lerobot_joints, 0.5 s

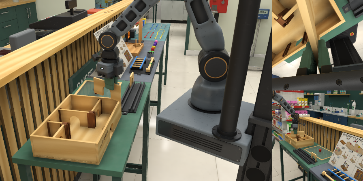R joints -25 17 120 0 43 28, 408 161 174, 0 0 -100, -5 -100 0, 8. Torso joints 529. Base. Camera -223 924 600, 51 -76 -41, -83 -56 1
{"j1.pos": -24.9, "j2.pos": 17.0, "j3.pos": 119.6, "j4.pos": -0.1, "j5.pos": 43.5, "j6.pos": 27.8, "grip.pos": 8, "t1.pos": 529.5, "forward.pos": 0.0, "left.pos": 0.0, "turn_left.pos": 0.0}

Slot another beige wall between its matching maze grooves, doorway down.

{"j1.pos": -41.6, "j2.pos": 23.7, "j3.pos": 109.4, "j4.pos": 0.5, "j5.pos": 46.9, "j6.pos": 21.9, "grip.pos": 0, "t1.pos": 529.5, "forward.pos": 0.1, "left.pos": 0.0, "turn_left.pos": 0.0}
